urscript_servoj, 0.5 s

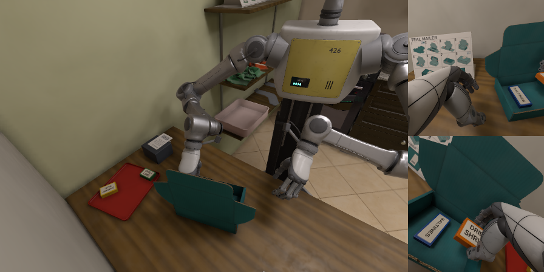R joints 14 56 -30 122 29 -70 48, 571 -343 980, 1 0 -100, 100 5 1, 51, tips 13 16 134, 25 83 135, 7 84 135, -11 83 132. L joints 48 30 -81 129 5 -92 124, 492 -54 1020, 11 -46 -88, -97 -23 0, 58, tips 13 -14 134, 25 -88 135, 7 -88 135, -11 -88 131. Torso joints 859. Base. Camera 964 -83 1599, -69 -35 -63, -40 91 -7
servoj([0.2379, 0.9860, -0.5173, 2.1363, 0.5022, -1.2145, 0.8306]) # right
rq_move(129) # right
set_thumb([0.013, 0.016, 0.134]) # right
set_index([0.025, 0.083, 0.135]) # right
set_middle([0.007, 0.084, 0.135]) # right
set_ring([-0.011, 0.083, 0.132]) # right
servoj([0.8419, 0.5218, -1.4158, 2.2557, 0.0946, -1.5997, 2.1702]) # left
rq_move(113) # left
set_thumb([0.013, -0.014, 0.134]) # left
set_index([0.025, -0.088, 0.135]) # left
set_middle([0.007, -0.088, 0.135]) # left
set_ring([-0.011, -0.088, 0.131]) # left
set_torso([0.859])
set_base([0.000, 0.000, 0.0000])

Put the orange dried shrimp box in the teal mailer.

servoj([0.2533, 0.9818, -0.5407, 2.1421, 0.4924, -1.2232, 0.8509]) # right
rq_move(166) # right
set_thumb([0.013, 0.029, 0.132]) # right
set_index([0.024, 0.077, 0.134]) # right
set_middle([0.007, 0.080, 0.134]) # right
set_ring([-0.011, 0.081, 0.131]) # right
rq_move(114) # left
set_thumb([0.012, -0.014, 0.134]) # left
set_ring([-0.011, -0.089, 0.131]) # left
